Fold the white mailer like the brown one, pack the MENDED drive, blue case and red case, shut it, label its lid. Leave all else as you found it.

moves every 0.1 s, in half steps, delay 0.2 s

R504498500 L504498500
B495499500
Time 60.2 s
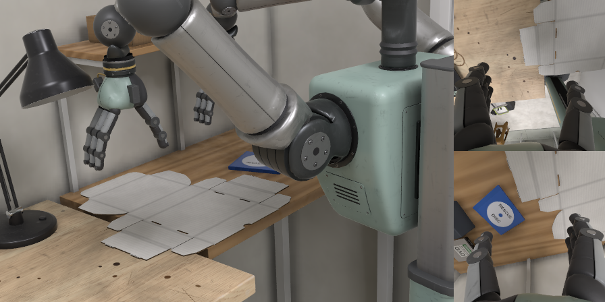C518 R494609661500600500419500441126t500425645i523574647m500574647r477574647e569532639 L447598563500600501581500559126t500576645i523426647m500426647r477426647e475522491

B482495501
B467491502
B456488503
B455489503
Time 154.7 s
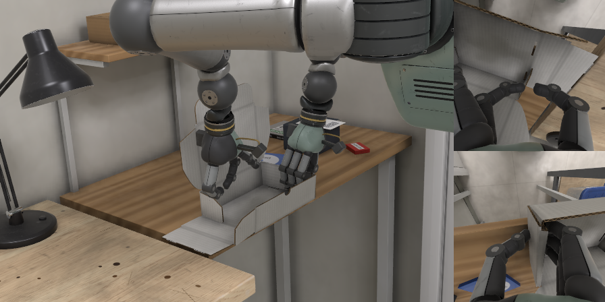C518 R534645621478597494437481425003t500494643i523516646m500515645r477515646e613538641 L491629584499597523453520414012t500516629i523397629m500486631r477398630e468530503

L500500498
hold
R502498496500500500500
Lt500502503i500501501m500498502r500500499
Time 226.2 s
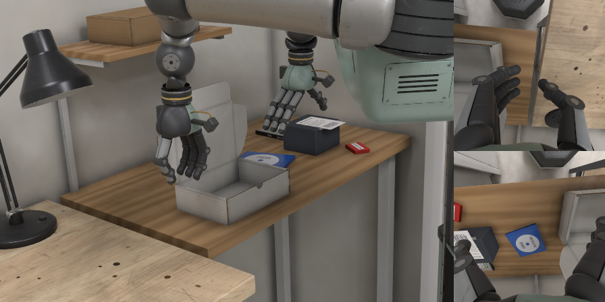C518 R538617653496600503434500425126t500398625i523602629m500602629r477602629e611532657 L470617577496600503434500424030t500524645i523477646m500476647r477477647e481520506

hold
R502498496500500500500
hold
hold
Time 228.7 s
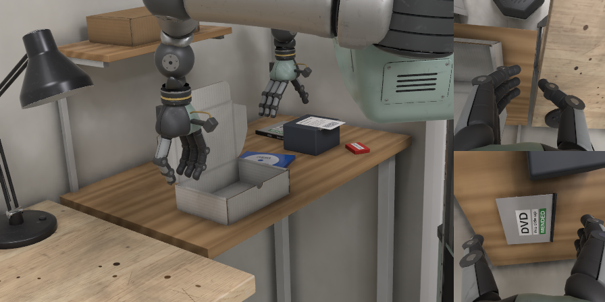C518 R537632745500600499430499429126t500412637i523587639m500587639r477587639e551537672 L469617577496600503434500424030t500524645i523477646m500476647r477477647e481520505

hold
hold
hold
R502498492
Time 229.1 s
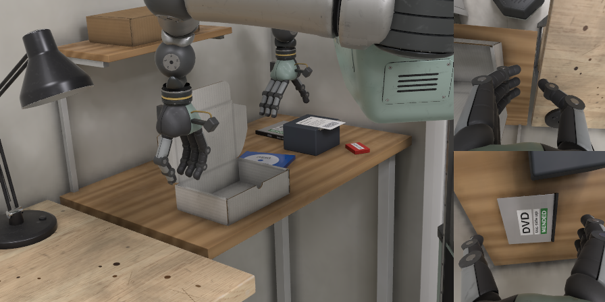C518 R538632745500600500430500429126t500412637i523587639m500587639r477587638e551537672 L470617577496600503434500424030t500524645i523477646m500476647r477477647e481520505

R503496490
hold
R504496492
R502498494
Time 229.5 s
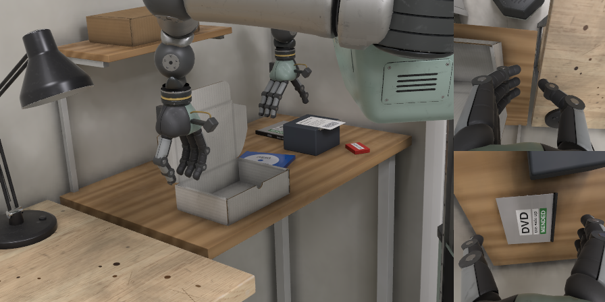C518 R537632745500600500430500429126t500412637i523587639m500587639r477587638e552536672 L470617577496600503434500424030t500524645i523477646m500476647r477477647e481520505

Ri500499501m500499501r500501500
R500516498t500503502i500495503m500495503r500497502
R498542504t500504503i500494504m500494504r500496503e470538494
R498560504r500495504e472546491
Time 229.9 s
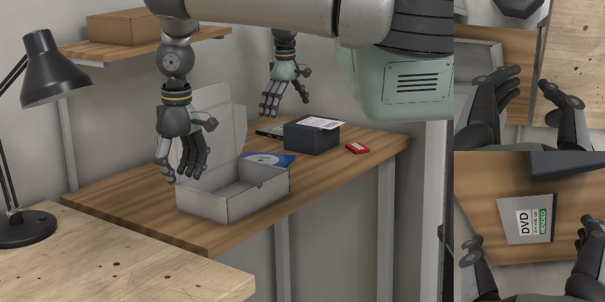C518 R537632744500600500430500429126t500412637i523587639m500587639r477587638e552536672 L470617577496600503434500424030t500524645i523477646m500476647r477477647e481520505

R500560502502498500500t500499500i500499500m500499500r500499500e481550489
R504550496t500507504i500495502m500495502r500496502e486544493
R504538494t500502501i500499500m500499500r500498501e492538490
R502520494e494526492
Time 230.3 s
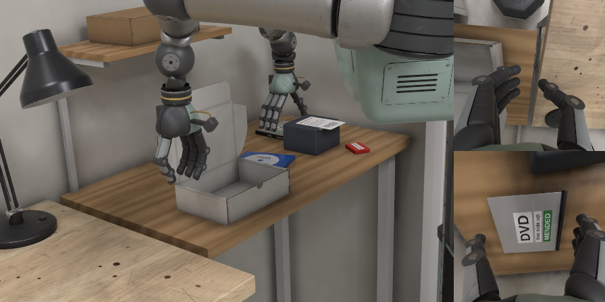C518 R536644746500600500430500429126t500415639i523582642m500582642r477583641e548544671 L469617577496600503434500424030t500524645i523477646m500476647r477477647e481520505

Ri500502500m500502500e494518494
R502500494500500500500t500501500i500502499m500502499e496512496
Rt500505503i500499501m500499501r500498501e496508498
Rt500509505i500496502m500496502r500495502
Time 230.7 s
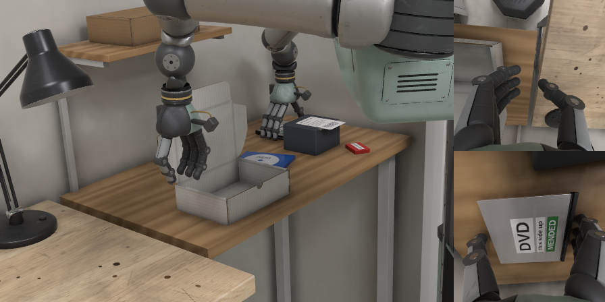C518 R537649746500600500430500429126t500417640i523581642m500581642r477582642e547548670 L470617577496600503434500424030t500524645i523477646m500476647r477477647e481520505

Rt500510504i500495502m500495502
R502502494t500508503i500495502m500495502
R502506494t500504501i500497501m500497501r500498501
R500508494t500501501i500499501m500499501r500499501
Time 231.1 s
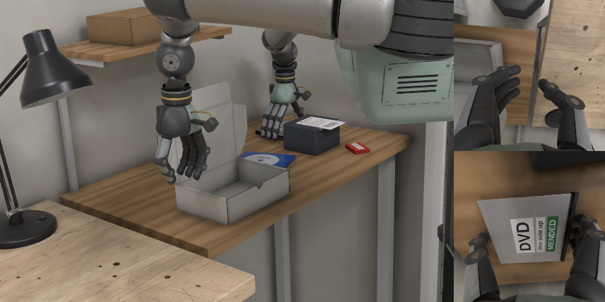C518 R537649746500600500430500429126t500420642i523581643m500581643r477580643e547548670 L470617577496600503434500424030t500524645i523477646m500476647r477477647e481520505

hold
Rt500503502i500498501m500498501
Rt500501501i500499501m500499501
hold
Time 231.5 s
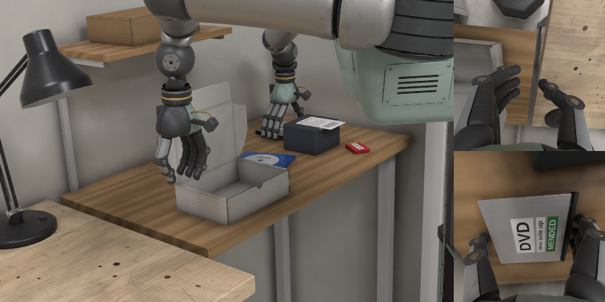C518 R537649746500600500430500429126t500421642i523580643m500580643r477580643e547549670 L470617577496600503434500424030t500524645i523477646m500476647r477477647e481520506

Rt500507503i500496502m500496502r500495502
Rt500516506i500491504m500491504r500491504
Rt500523508i500487505m500487505r500487505
R500508494
Rt500522506i500488504m500489504r500489504
Rt500523507i500487505m500487505r500487505
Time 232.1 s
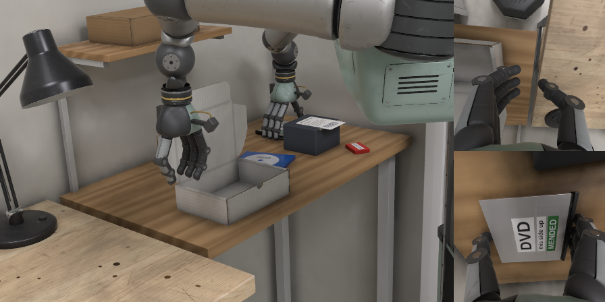C518 R537649746500600500430500429126t500425645i523576645m500576645r477575645e547549670 L470617577496600503434500424030t500524645i523477646m500476647r477477647e481520506

R498510492t500523506
Rt500523506i500487505m500487505
hold
hold
hold
